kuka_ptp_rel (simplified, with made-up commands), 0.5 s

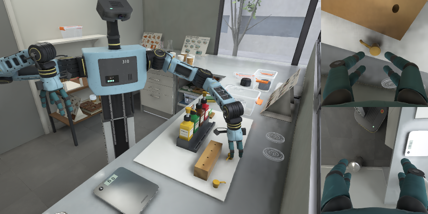R joints 99 93 -69 141 113 -108 18, 280 -300 303, 0 0 -100, 83 56 0, 112, tips 19 -66 131, 19 66 131, -19 66 131, -19 -66 131. L joints 59 51 -64 67 -119 79 160, 569 430 59, 12 16 -98, -82 57 0, 42, tips 19 29 131, 19 -29 131, -19 -29 131, -19 29 131. Torso joints 818. Base. Camera 1114 -191 667, -82 35 -45, 39 92 0

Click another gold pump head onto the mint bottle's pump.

R: PTP_REL {A1 0.02, A2 0.05, A3 0.02, A4 0.05, A5 0.03, A6 0.00, A7 0.00}
L: PTP_REL {A1 -0.97, A2 -1.67, A3 -0.48, A4 -3.00, A5 -0.46, A6 -1.67, A7 -0.38}
L: GRIP(15.6)
L: SET_thumb({thumb_x 0.0, thumb_y -7.9, thumb_z -1.0})
L: SET_index({index_x 0.0, index_y 11.5, index_z -2.5})
L: SET_middle({middle_x 0.0, middle_y 11.5, middle_z -2.6})
L: SET_ring({ring_x 0.0, ring_y -11.9, ring_z -2.9})
